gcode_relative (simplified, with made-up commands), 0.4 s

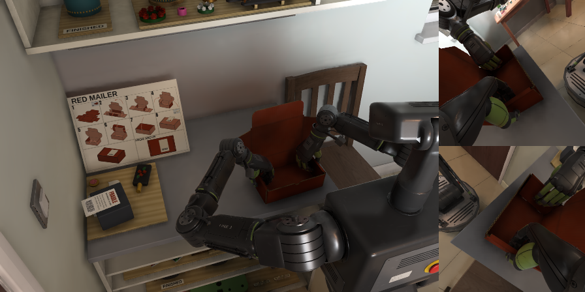R 497 -95 821, 1 -35 -94, -6 94 -35, 5, tips 14 37 123, 20 57 123, 4 58 125, -13 58 119, -27 56 109. L 482 123 824, 1 0 -100, -7 100 0, 26, tips 15 -29 123, 21 -70 125, 4 -70 125, -12 -70 122, -28 -69 109. Base. Camera -335 487 1794, 72 -19 -66, -29 -96 -3

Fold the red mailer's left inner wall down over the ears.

T1 G91 G1 X0.0 Y0.0 Z0.0 A0.0 B0.0 C0.0 S0.5
T2 G91 G1 X0.0 Y2.4 Z0.5 A0.0 B0.0 C0.0 S3.4
T2 M100 (thumb) 1.1 -6.4 -0.6
T2 M100 (index) -0.8 6.3 -1.0
T2 M100 (middle) -0.1 4.0 -0.4
T2 M100 (ring) 0.0 2.7 -0.7
T2 M100 (little) -0.2 2.5 0.0
